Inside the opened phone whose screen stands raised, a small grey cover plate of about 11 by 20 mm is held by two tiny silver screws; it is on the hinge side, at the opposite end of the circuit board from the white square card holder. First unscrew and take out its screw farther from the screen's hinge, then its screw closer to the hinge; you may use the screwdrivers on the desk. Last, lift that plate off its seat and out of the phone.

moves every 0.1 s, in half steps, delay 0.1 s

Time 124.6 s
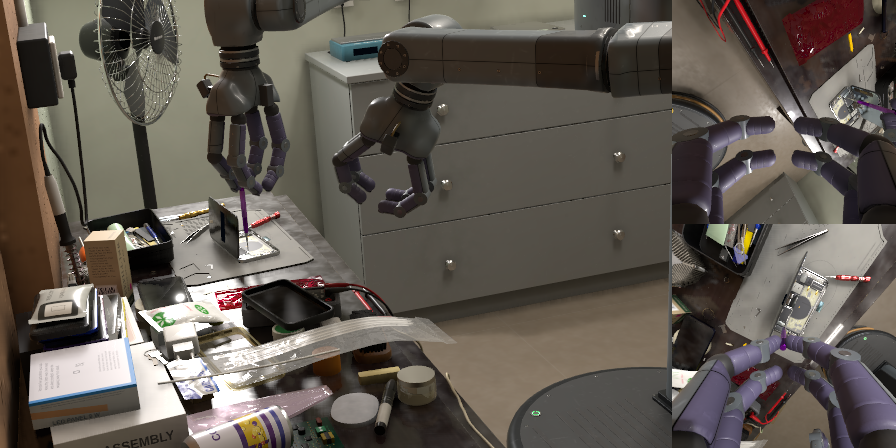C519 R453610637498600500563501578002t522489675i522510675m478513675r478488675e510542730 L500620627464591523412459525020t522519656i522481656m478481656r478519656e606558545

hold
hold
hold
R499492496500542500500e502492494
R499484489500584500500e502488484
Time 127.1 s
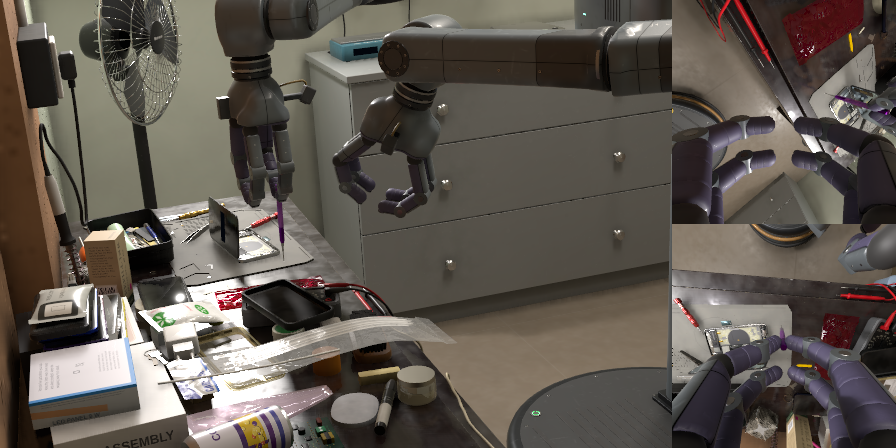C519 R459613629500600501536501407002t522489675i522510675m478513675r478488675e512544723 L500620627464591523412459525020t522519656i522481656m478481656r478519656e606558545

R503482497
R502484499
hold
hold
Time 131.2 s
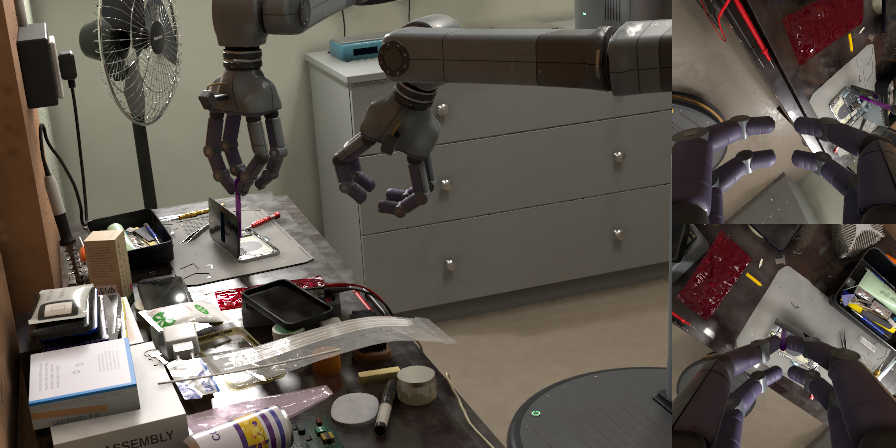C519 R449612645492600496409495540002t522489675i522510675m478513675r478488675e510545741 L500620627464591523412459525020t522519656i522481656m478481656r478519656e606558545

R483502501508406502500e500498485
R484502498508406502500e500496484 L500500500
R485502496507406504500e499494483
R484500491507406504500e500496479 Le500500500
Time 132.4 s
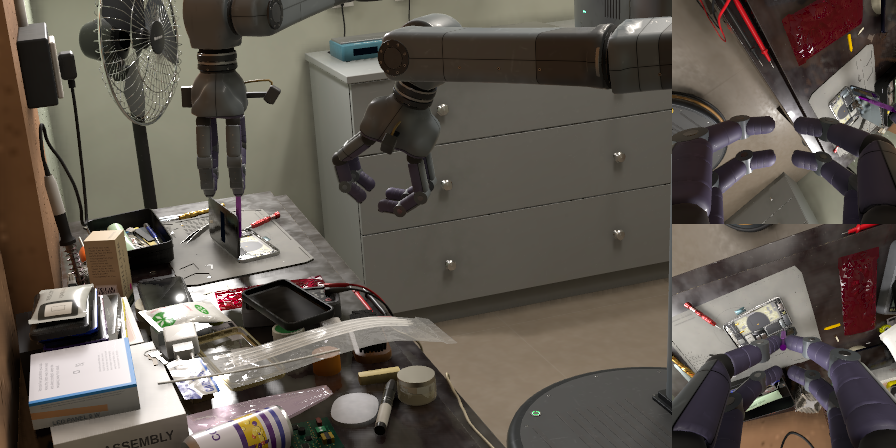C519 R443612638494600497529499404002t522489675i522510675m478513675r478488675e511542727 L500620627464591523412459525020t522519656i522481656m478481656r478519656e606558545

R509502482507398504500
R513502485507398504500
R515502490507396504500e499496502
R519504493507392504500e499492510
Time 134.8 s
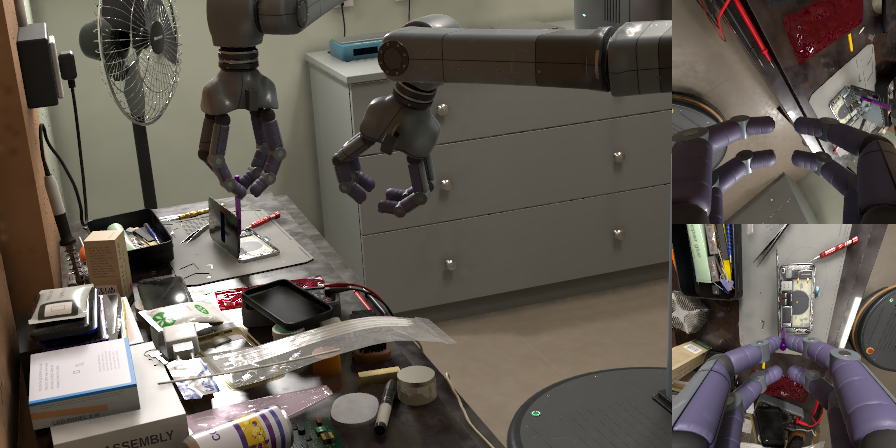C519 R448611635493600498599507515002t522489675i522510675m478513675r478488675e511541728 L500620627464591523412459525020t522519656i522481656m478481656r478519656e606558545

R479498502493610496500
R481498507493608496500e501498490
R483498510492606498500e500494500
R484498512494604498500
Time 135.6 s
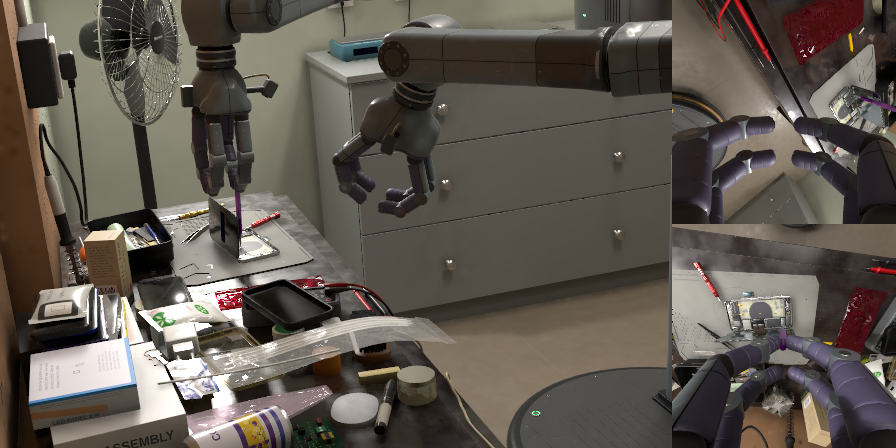C519 R442610639495600497522498402002t522489675i522510675m478513675r478488675e511543728 L500620627464591523412459525020t522519656i522481656m478481656r478519656e606558545

R503500519492598498500e496500530
R505502518494596498500e498504531
R508500515493594496500e498502529
R511500513493594496500e500502529
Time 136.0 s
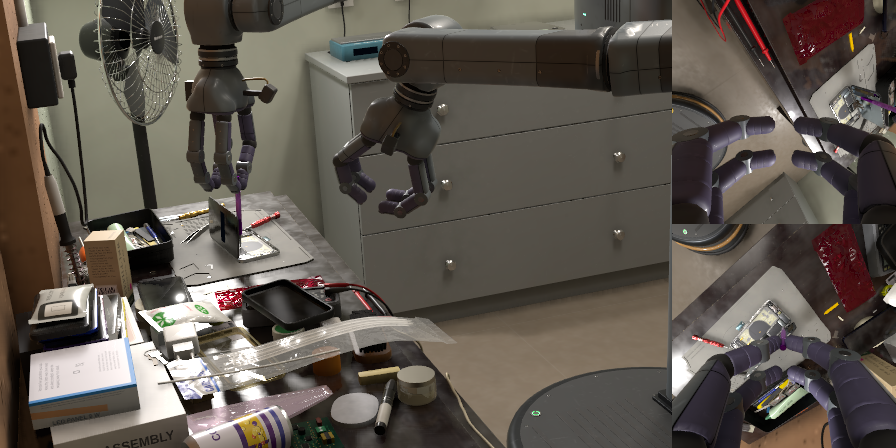C519 R443611643494600496443493418002t522489675i522510675m478513675r478488675e510543734 L500620627464591523412459525020t522519656i522481656m478481656r478519656e606558545

R513502514493596496500e498504522
R516502511493594496500e499504525
R515500506493592496500e499502518
R517504505495590496500e501506519
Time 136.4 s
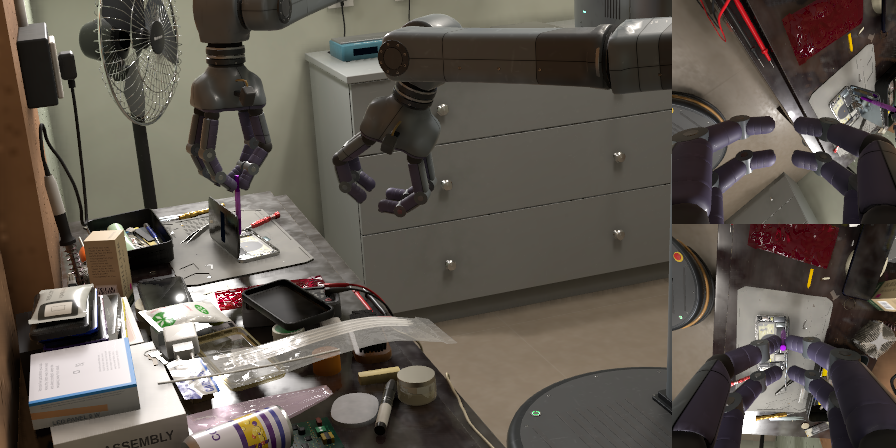C519 R446611645494600495403492476002t522489675i522510675m478513675r478488675e510544740 L500620627465591523412459525020t522519656i522481656m478481656r478519656e606558545

R516500500494590498500e500502515
R517502499493592496500e500506508
R514498494493592496500e501506502
R517504492493594496500e501506502
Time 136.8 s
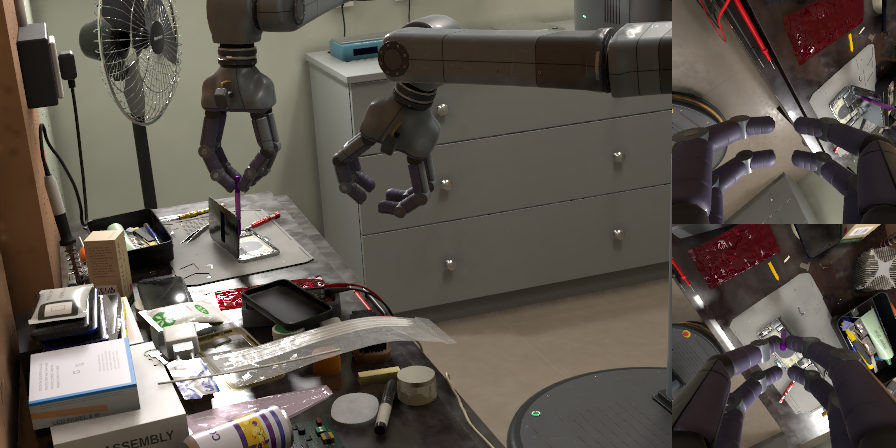C519 R449611645492600495407495536002t522489675i522510675m478513675r478488675e510544742 L500620627464590523412459525020t522519656i522481656m478481656r478519656e606557545

R516504488492594498500e500504500
R513500485492594498500
R511498484493596496500
R507500483493598496500e505546476
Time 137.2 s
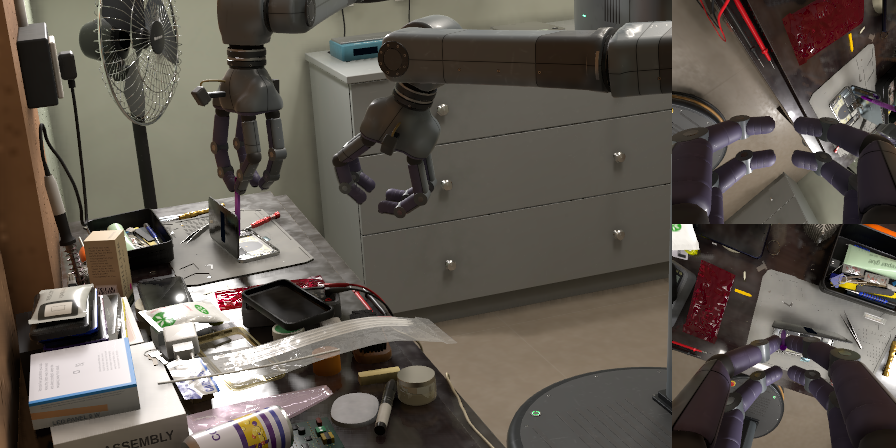C519 R452612642491599495453500588002t522489675i522510675m478513675r478488675e510546740 L500620627464591523412459525020t522519656i522481656m478481656r478519656e606558545

R504500485495586496500e509566474
R502504492497550497500e507546481
R499500498500516500500
hold
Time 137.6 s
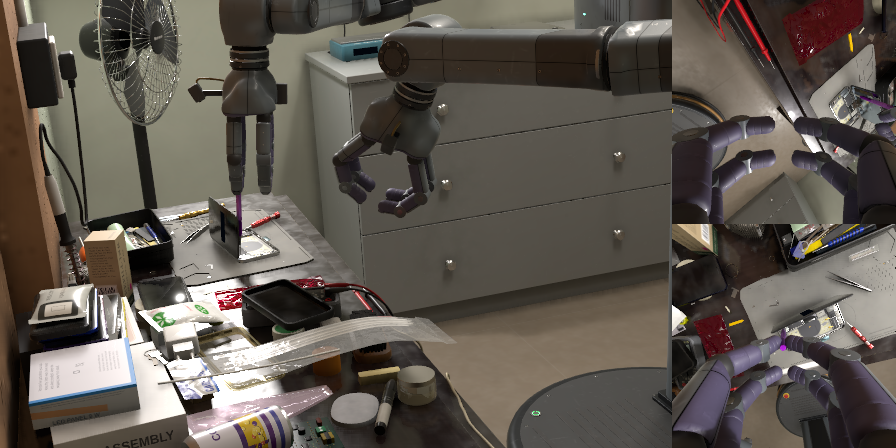C519 R453612640491600497502503600002t522489675i522510675m478513675r478488675e511555737 L500620627464591523412459525020t522519656i522481656m478481656r478519656e606558545

R502498501
hold
hold
R500502500
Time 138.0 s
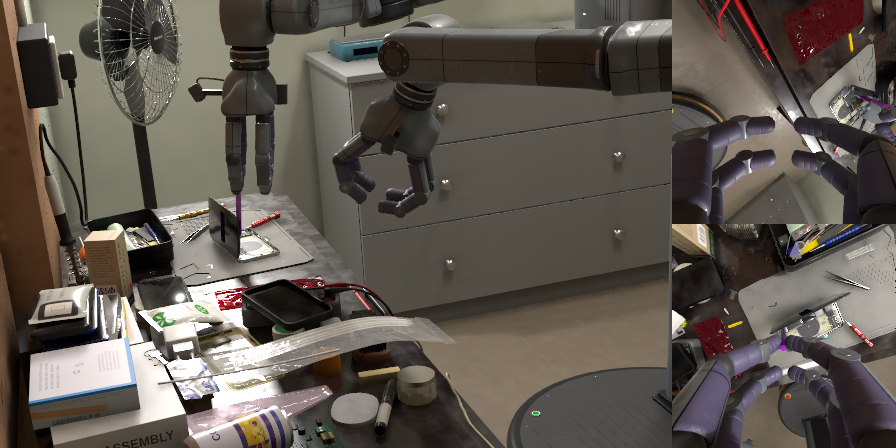C519 R453612640491600497501503600002t522489675i522510675m478513675r478488675e511555737 L500620627464591523412459525020t522519656i522481656m478481656r478519656e606558545

R501502498
R501504498
R500504500
hold
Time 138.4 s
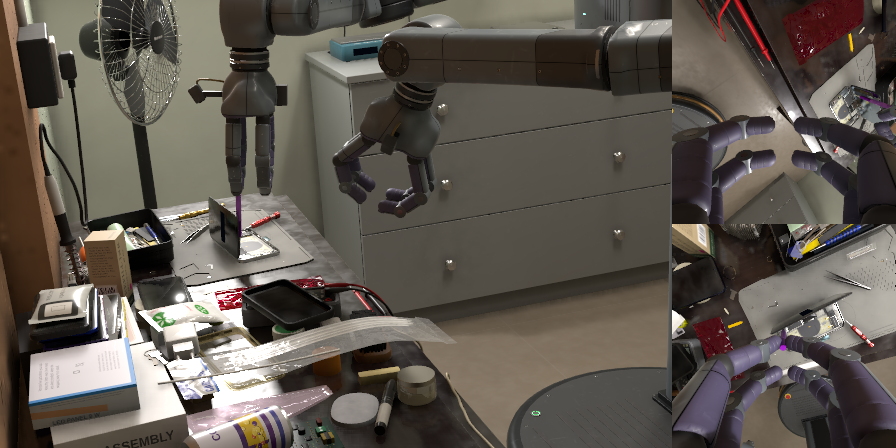C519 R453612640491600497501503600002t522489675i522510675m478513675r478488675e511555736 L500620627464591523412459525020t522519656i522481656m478481656r478519656e606558545

hold
R498502508502458501500e497486512
R496502515505416504500e495478524
R494502521507404504500e496484522
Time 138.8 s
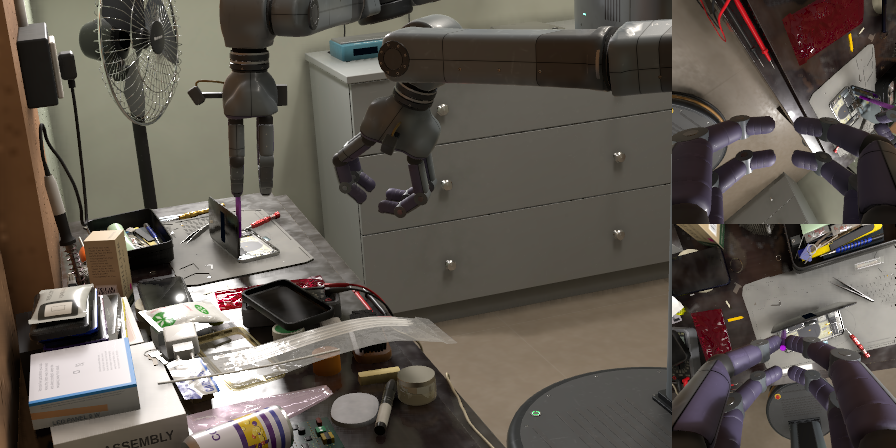C519 R452612641490599496471501596002t522489675i522510675m478513675r478488675e511553739 L500620627464590523412459525020t522519656i522481656m478481656r478519656e606558545

R493502519508406502500e498490514
R488502513508406502500e500494508
R485502510508406502500e499490504
R485502510508406502500e498490499
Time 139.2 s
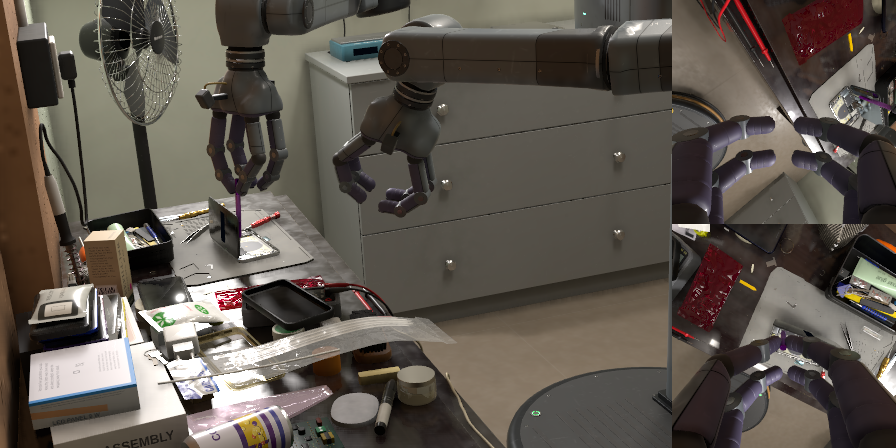C519 R450612645492600495411495545002t522489675i522510675m478513675r478488675e510551741 L500620627464591523412459525020t522519656i522481656m478481656r478519656e606558545

R483500508508404502500e499492496
R482500503508404502500e499490489
R482500499508406502500e500490485
R480500497507406504500e499494481
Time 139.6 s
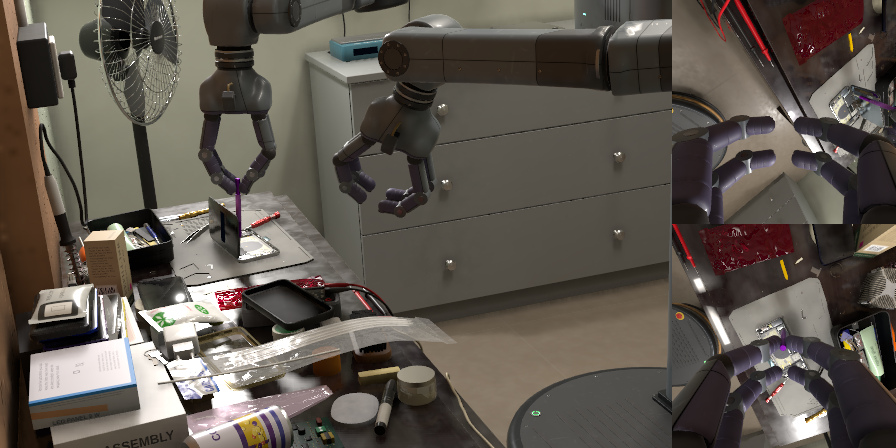C519 R446612645493600495402492483002t522489675i522510675m478513675r478488675e510549739 L500620627464591523412459525020t522519656i522481656m478481656r478519656e606558545

R483500493507406504500e500492479
R486500490508406502500e501488475
R487500488508406502500
R488500484507406504500
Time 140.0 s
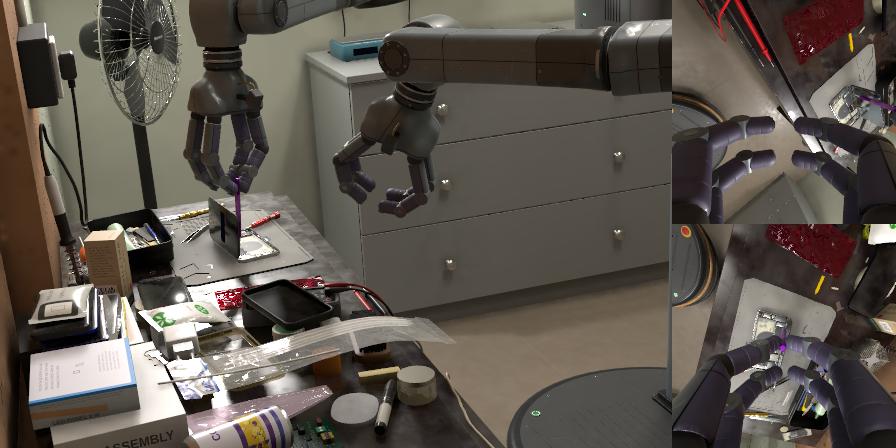C519 R443612643495600496437493423002t522489675i522510675m478513675r478488675e510547734 L500620627464591523412459525020t522519656i522481656m478481656r478519656e606558545

R492500483507406504500
R497500482507404504500e502494471
R497502481507402504500e505490476
R502502480507400504500e501490473
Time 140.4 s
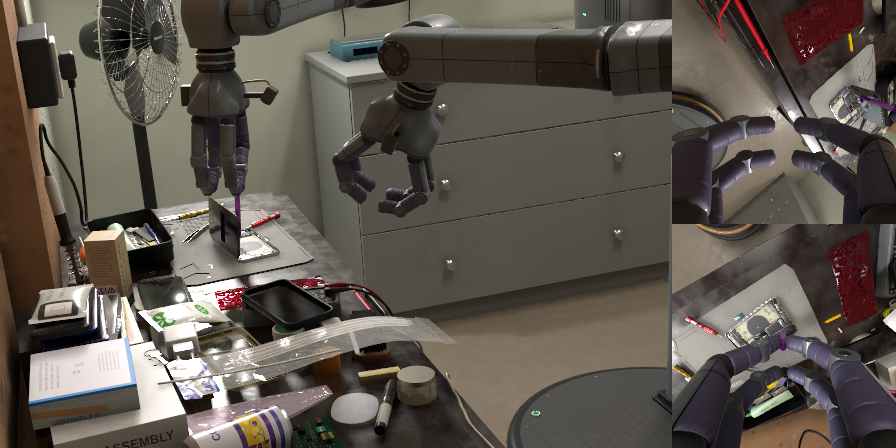C519 R442612639495600497505497400002t522489675i522510675m478513675r478488675e511545728 L500620627464590523412459525020t522519656i522481656m478481656r478519656e606558545

R505502483507398504500e501494482
R509502484507396504500e501498488
R513502485507396504500e502498494
R516502486507394504500e499496496
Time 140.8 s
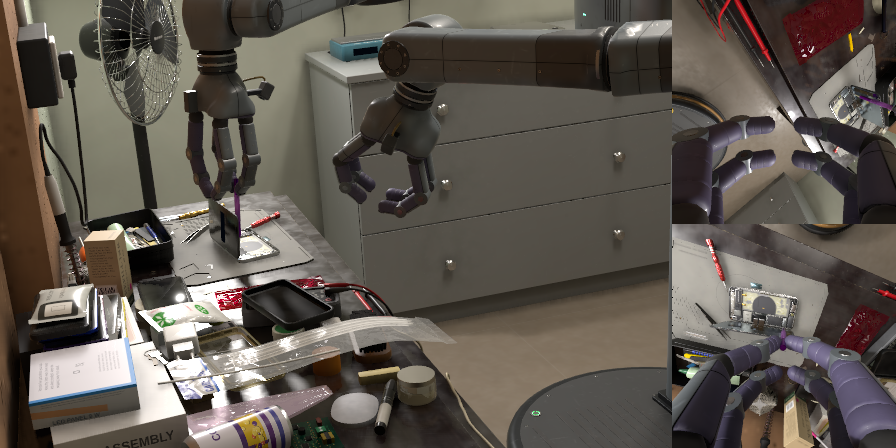C519 R444612636494600498574503433002t522489675i522510675m478513675r478488675e511544725 L500620627464590523412459525020t522519656i522481656m478481656r478519656e606558545

R517502490509392505500e499498502
R521504493507392504500e497496512
R521504498507392504500
R520502503507392504500
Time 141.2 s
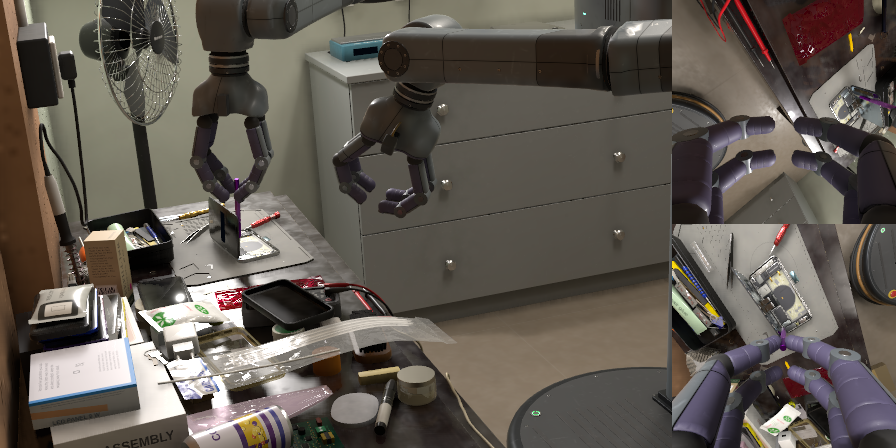C519 R448612634492600499599508508002t522489675i522510675m478513675r478488675e511543727 L500620627464591523412459525020t522519656i522481656m478481656r478519656e606558545

R519504507508392502500
R518504511508394502500e495494524
R514502516507394504500e495488532
R511502513506418502500
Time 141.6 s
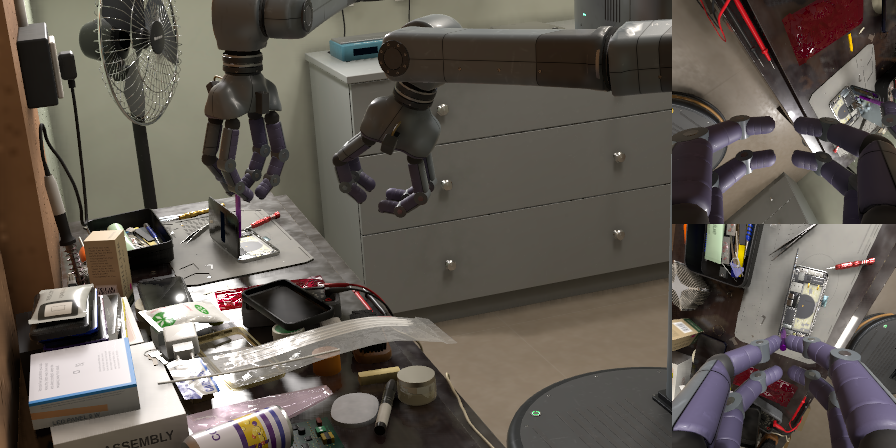C519 R452612637490600498555507583002t522489675i522510675m478513675r478488675e510542733 L500620627464591523412459525020t522519656i522481656m478481656r478519656e606558545

R504500507504462501500
R502494501
R500492500
R497492497497524497500
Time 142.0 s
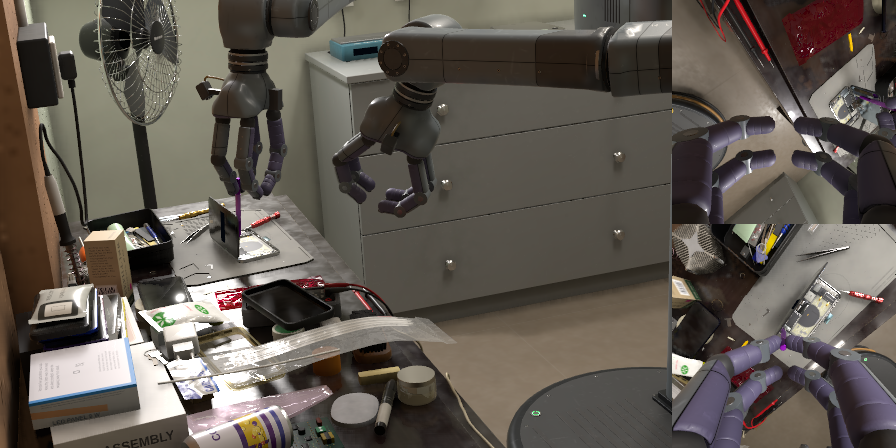C519 R452611637491600498550506587002t522489675i522510675m478513675r478488675e510542734 L500620627464591523412459525020t522519656i522481656m478481656r478519656e606558545

R492494492495566496500
R489498487492594498500
R485498487492602498500e502500471
R481498493492604498500e503494476
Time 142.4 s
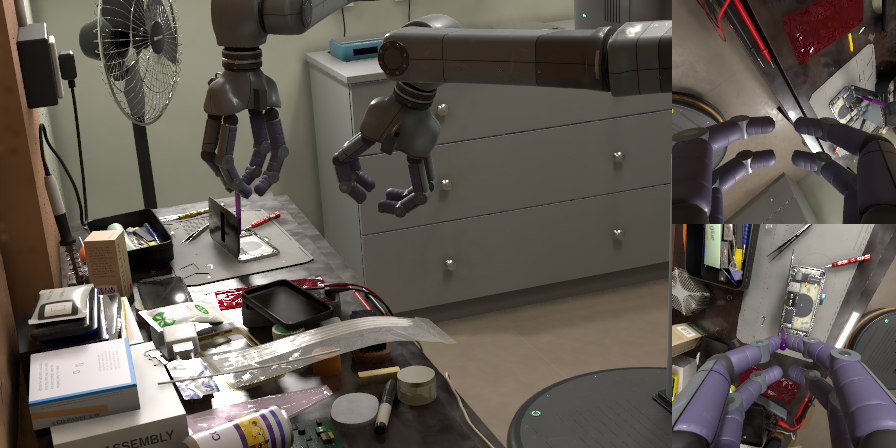C519 R450611635492600499590508544002t522489675i522510675m478513675r478488675e510543729 L500620627464591523412459525020t522519656i522481656m478481656r478519656e606558545

R481496495492604498500
R481500501492604498500
R481498503492602498500
R481500507492602498500e502504492
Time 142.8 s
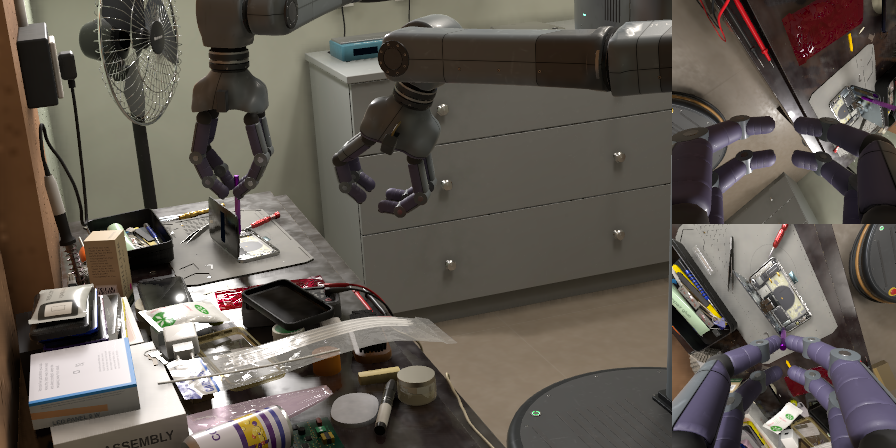C519 R446611635493600499594506467002t522489675i522510675m478513675r478488675e511544725 L500620627464591523412459525020t522519656i522481656m478481656r478519656e606558545

R483500510492604498500e501496496
R486500515492604498500
R489500516490602497500
R492500514492580498500
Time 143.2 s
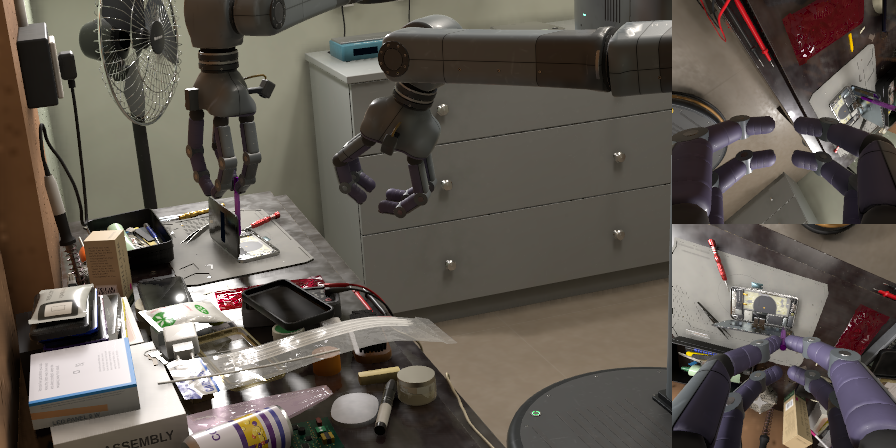C519 R442611638494600498536500407002t522489675i522510675m478513675r478488675e511544726 L500620627464591523412459525020t522519656i522481656m478481656r478519656e606558545

R497502510499538498500
R499500502
R501500498500500500500
hold
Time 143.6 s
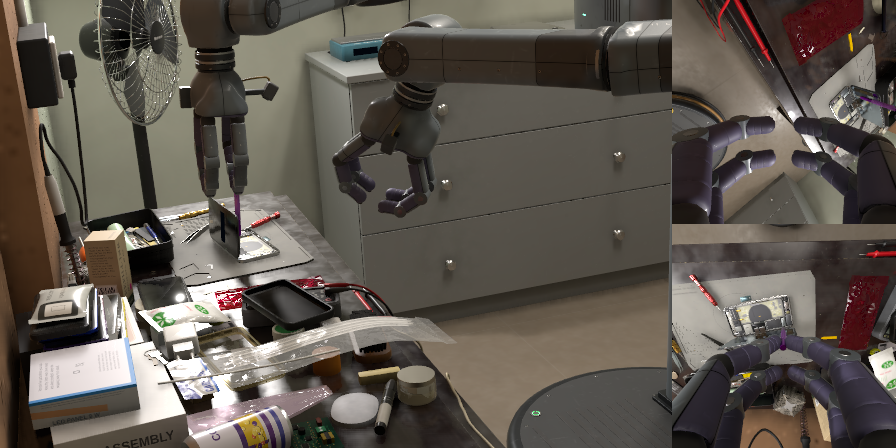C519 R442611638494600498527500404002t522489675i522510675m478513675r478488675e511545726 L500620627464591523412459525020t522519656i522481656m478481656r478519656e606558545

hold
hold
hold
hold
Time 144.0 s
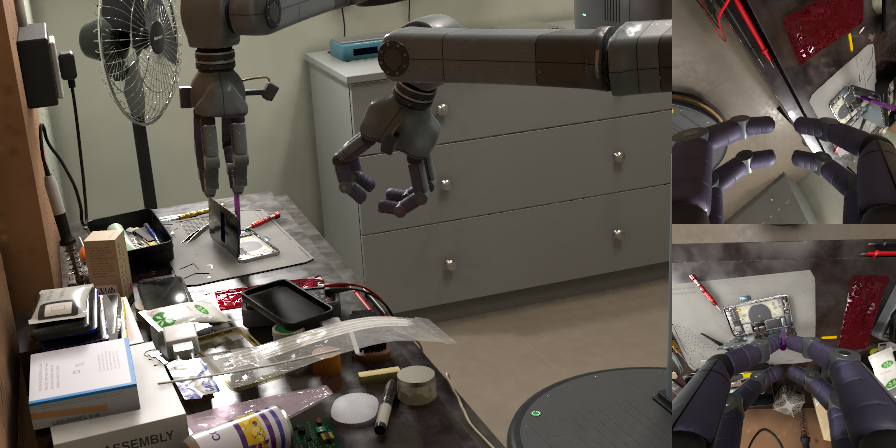C519 R442611638494600498527500404002t522489675i522510675m478513675r478488675e511545726 L500620627464591523412459525020t522519656i522481656m478481656r478519656e606558545

R500502500
R500504500
R500504500
R500502500
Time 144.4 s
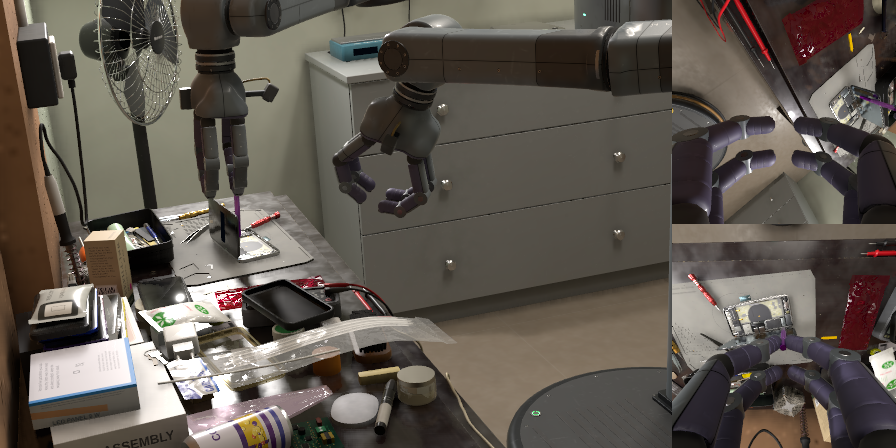C519 R442612638494600498527500404002t522489675i522510675m478513675r478488675e511545726 L500620627464591523412459525020t522519656i522481656m478481656r478519656e606558545

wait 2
R504502493504458501500
R508502486505418504500e499492489
R513502485507404504500e501488498
R514502487507402504500
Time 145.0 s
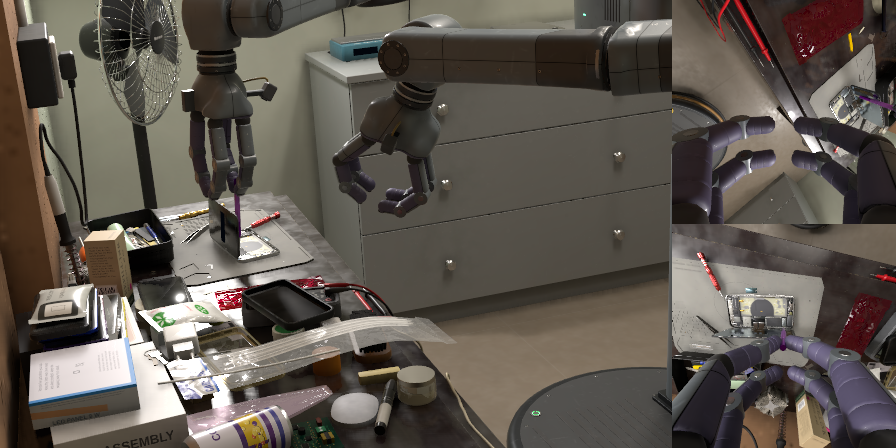C519 R443612636493600499569504428002t522489675i522510675m478513675r478488675e511544725 L500620627464591523412459525020t522519656i522481656m478481656r478519656e606558545

R517502490508402502500
R519504493508402502500
R519504497505404504500e496498515
R519502499505404504500e496490522
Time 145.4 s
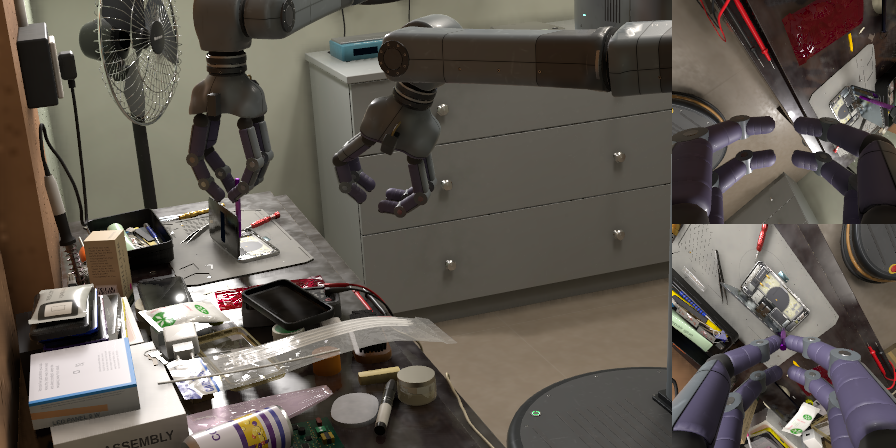C519 R447612634492600499599507485002t522489675i522510675m478513675r478488675e511544727 L500620627464591523412459525020t522519656i522481656m478481656r478519656e606558545

R517504505508402502500
R516504509508402502500
R516504511506404502500
R515504514506410502500e498496531
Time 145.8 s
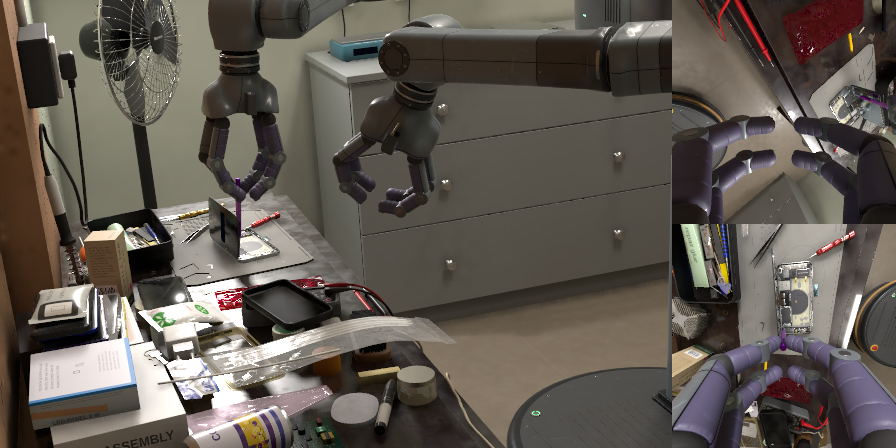C519 R451612635491600498583508555002t522489675i522510675m478513675r478488675e510543732 L500620627464590523412459525020t522519656i522481656m478481656r478519656e606558545

R508502508504444501500
R501500502502480501500
R500498500
hold
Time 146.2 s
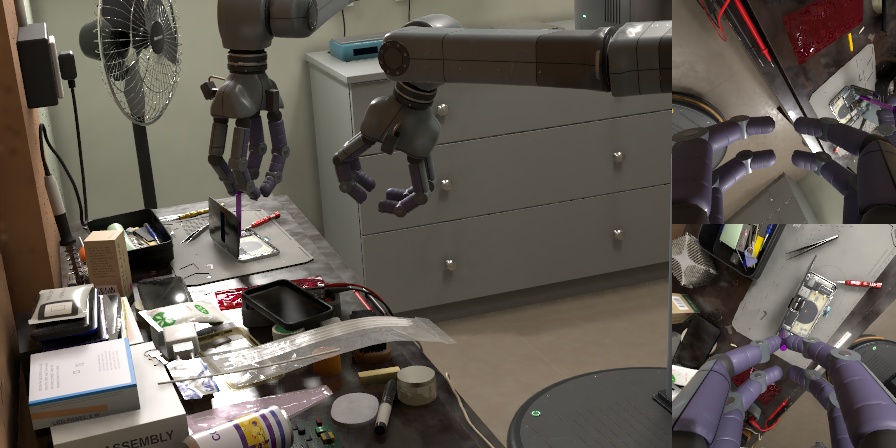C519 R452612637490600498559507581002t522489675i522510675m478513675r478488675e510542734 L500620627464591523412459525020t522519656i522481656m478481656r478519656e606558545

R500496500
hold
R500496500
R502494501
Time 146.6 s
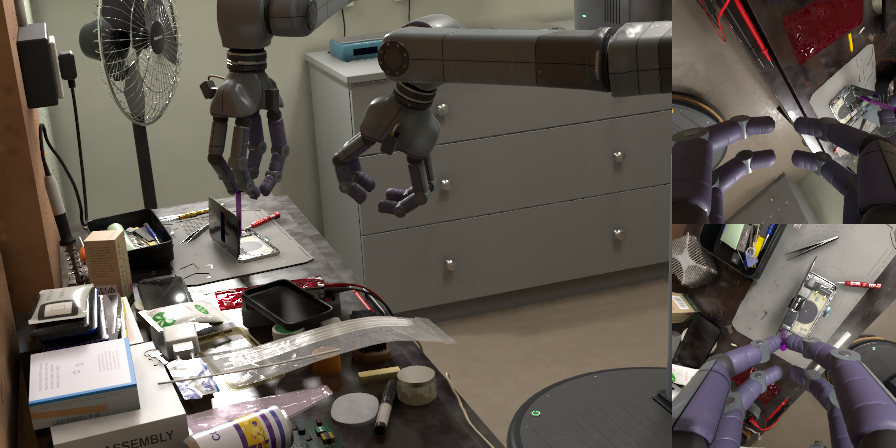C519 R452612637491600498559507580002t522489675i522510675m478513675r478488675e510542734 L500620627464591523412459525020t522519656i522481656m478481656r478519656e606558545

R502490501
R500488500
R499492502
hold
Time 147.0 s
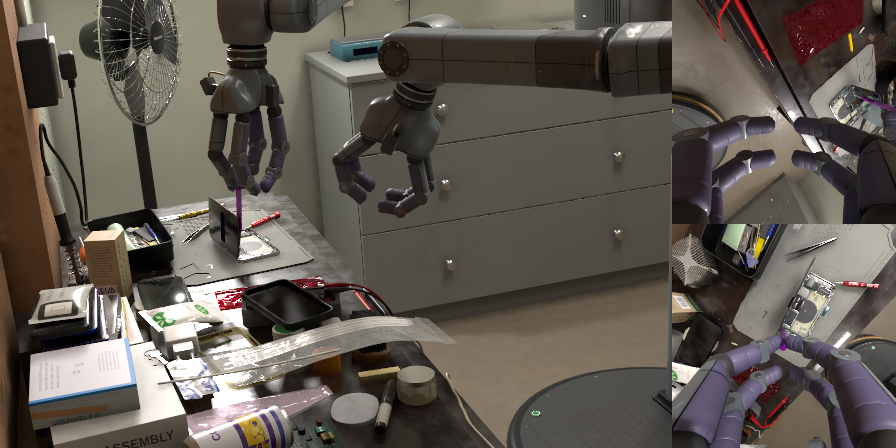C519 R452610637491600498559507580002t522489675i522510675m478513675r478488675e510541734 L500620627464591523412459525020t522519656i522481656m478481656r478519656e606558545

R500500500
hold
hold
R497490495497546497500
R497484489493590494500e501494475
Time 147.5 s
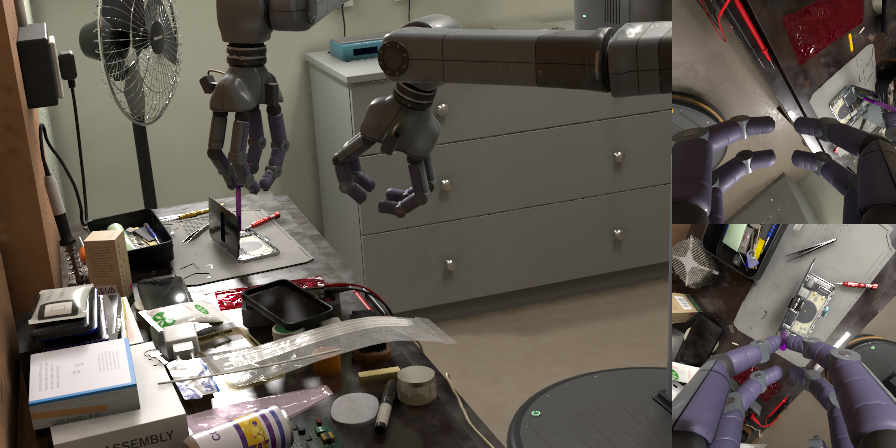C519 R452610637491600498563507578002t522489675i522510675m478513675r478488675e510542733 L500620627464591523412459525020t522519656i522481656m478481656r478519656e606558545

R506488485494602492500e501496473
R515496483496598493500e502498478
R520502487497598495500
R519500491499598496500
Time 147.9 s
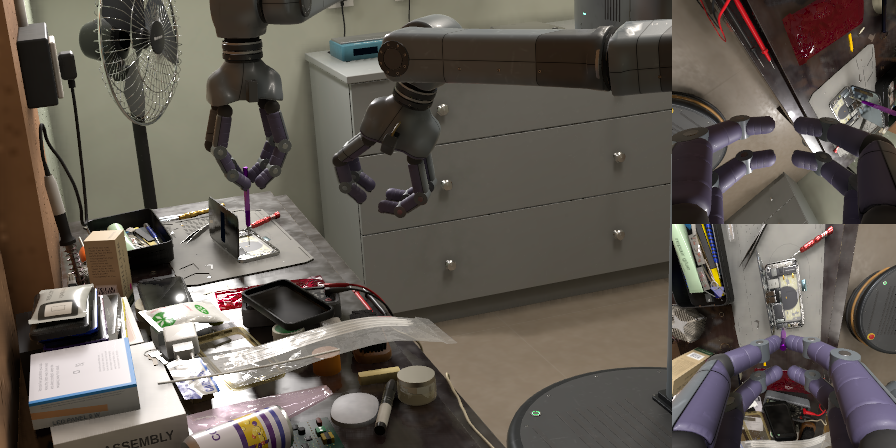C519 R454608633495600499599505513002t522489675i522510675m478513675r478488675e510541729 L500620627464591523412459525020t522519656i522481656m478481656r478519656e606558545

R520502495497596495500
R522504496497596495500e499500498
R521506500500596494500
R520506502499596496500
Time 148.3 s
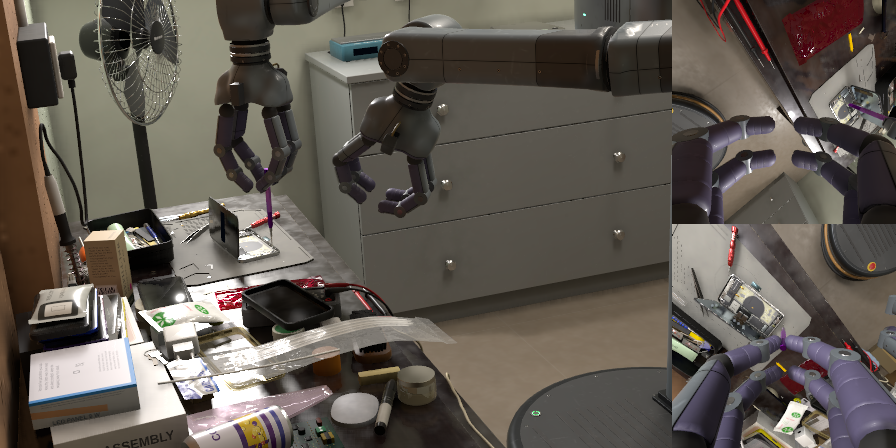C519 R459608632498600500582501443002t522489675i522510675m478513675r478488675e511542728 L500620627464591523412459525020t522519656i522481656m478481656r478519656e606558545

R520510503501594498500
R511514505501596498500e500506508
R502518507499592498500e498506506
R498516506500560500500
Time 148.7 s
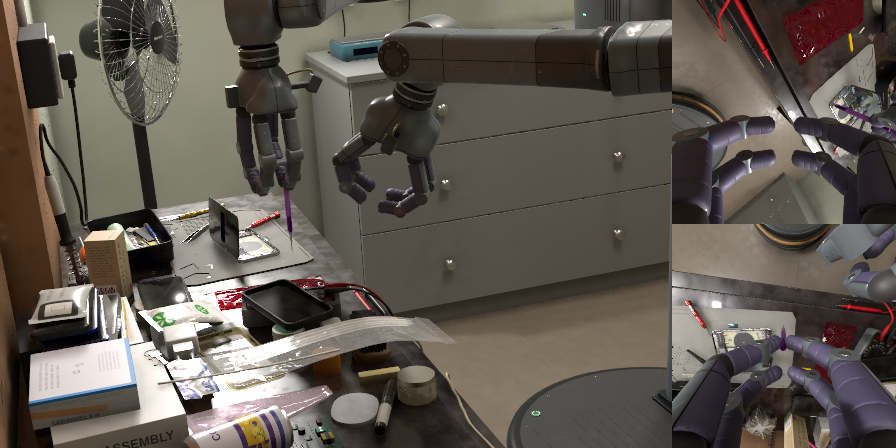C519 R462611633501600500524500403002t522489675i522510675m478513675r478488675e510544730 L500620627464591523412459525020t522519656i522481656m478481656r478519656e606558545

R499512502500522500500
hold
R500502500
R502502499500500500500
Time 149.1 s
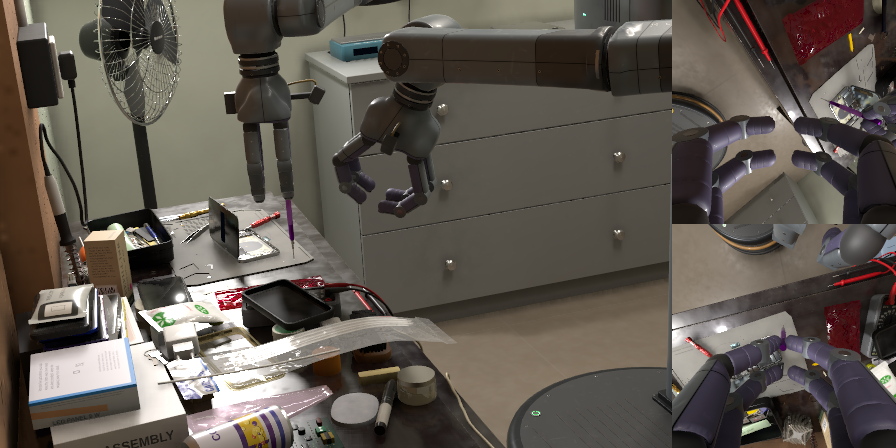C519 R462613633501600500506500400002t522489675i522510675m478513675r478488675e510545730 L500620627464591523412459525020t522519656i522481656m478481656r478519656e606558545

R503502497
R504502495
R502500492
R502498492
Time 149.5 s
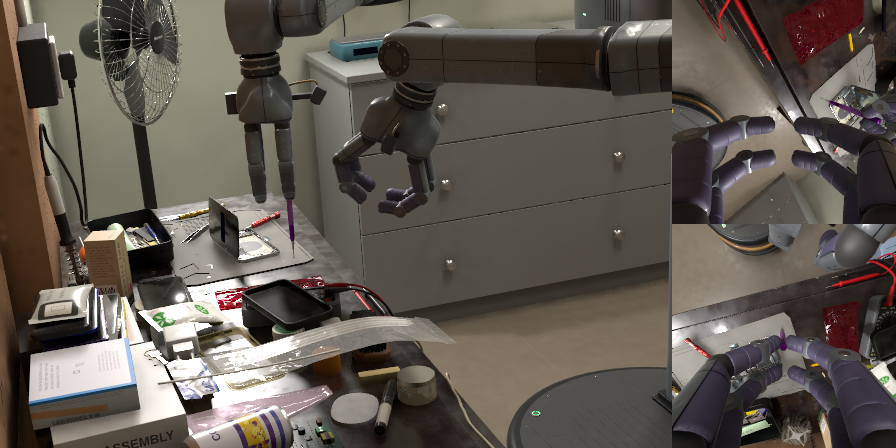C519 R462613632501600500506500400002t522489675i522510675m478513675r478488675e511545729 L500620627464591523412459525020t522519656i522481656m478481656r478519656e606558545

R504494495
R503488497
R501482498
hold
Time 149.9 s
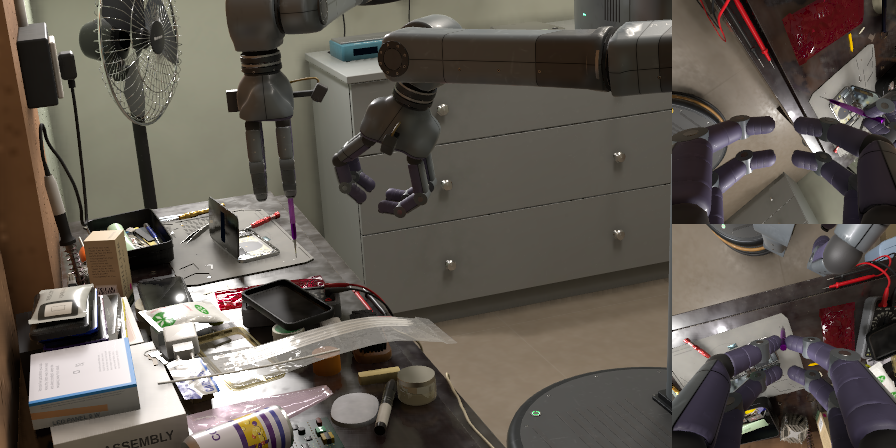C519 R463611631501600500506500400002t522489675i522510675m478513675r478488675e511544729 L500620627464591523412459525020t522519656i522481656m478481656r478519656e606558545

R500496500
hold
hold
R500498515496538505500
R499496527493578510500e497500557
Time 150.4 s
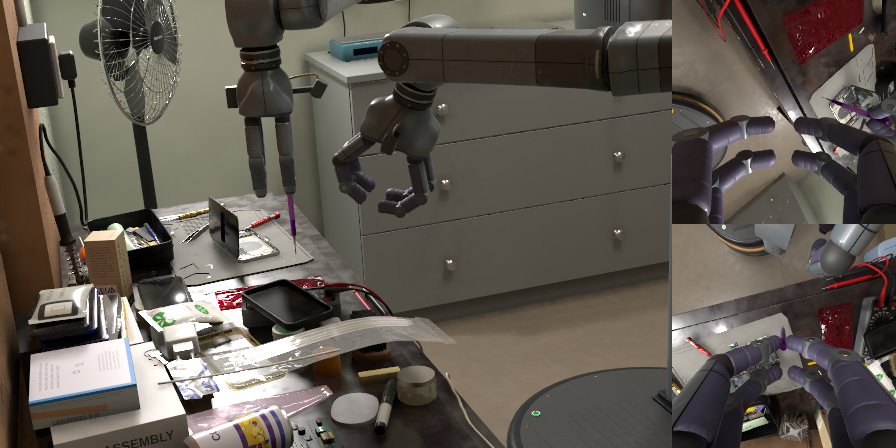C519 R463610632499600499495499400002t522489675i522510675m478513675r478488675e510544731 L500620627464590523412459525020t522519656i522481656m478481656r478519656e606558545

R494496536489592509500e497500563
R492496537485592508500e497504557
R492498535486590506500e501520554
R493498533484590506500e506536554
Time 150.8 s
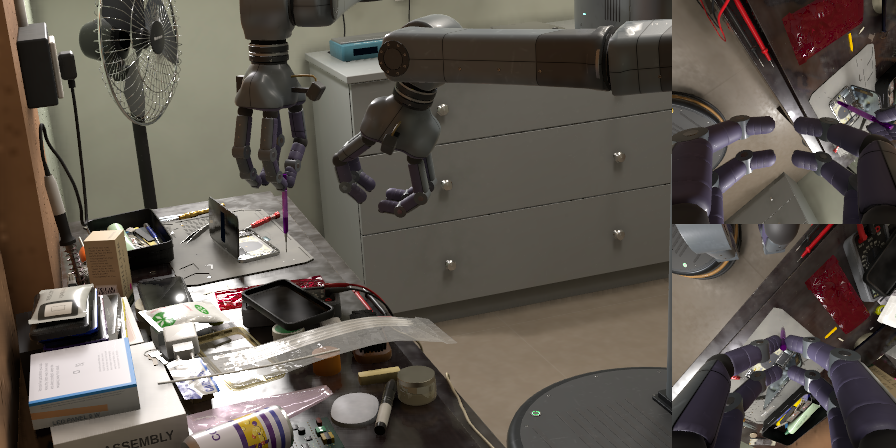C519 R461610639491599494439490421002t522489675i522510675m478513675r478488675e510546744 L500620627464591523412459525020t522519656i522481656m478481656r478519656e606558545

R493500533482592505500e508536552
R494504529480592505500e509528548
R495504526476592504500e509524542
R495508519475594501500e509524534
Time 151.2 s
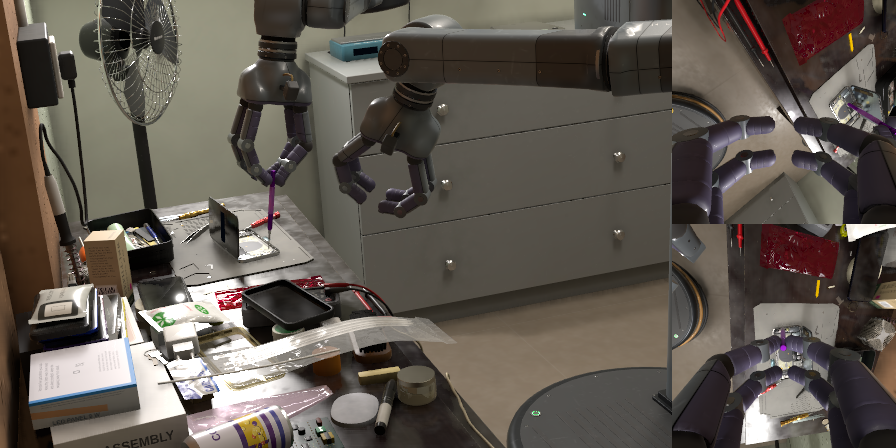C519 R459610645481598490404479481002t522489675i522510675m478513675r478488675e512553754 L500620627464591523412459525020t522519656i522481656m478481656r478519656e606558545

R492512512473596499500e508524523
R494516507474598497500e507528510
R499516498475598493500e505526497
R503512490477588492500
